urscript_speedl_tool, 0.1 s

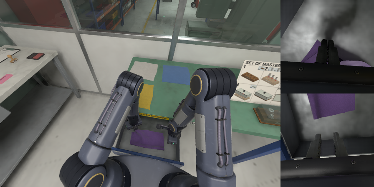R 188 775 259, 1 100 -1, 19 0 98, 24. L -48 868 370, 0 100 0, 91 0 42, 2. Base. Head 10 50. Camera 1587, 0 77 64, 100 0 0

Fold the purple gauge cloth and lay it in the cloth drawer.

speedl(in_tool([0.013, 0.017, 0.005, 0.01, 0.00, 0.26]), a=5) # right
rq_move(171) # right
speedl(in_tool([0.000, 0.000, 0.000, 0.00, 0.00, 0.00]), a=5) # left
rq_move(255) # left
set_base([0.000, 0.000, 0.00])
set_head([0.00, 0.00])
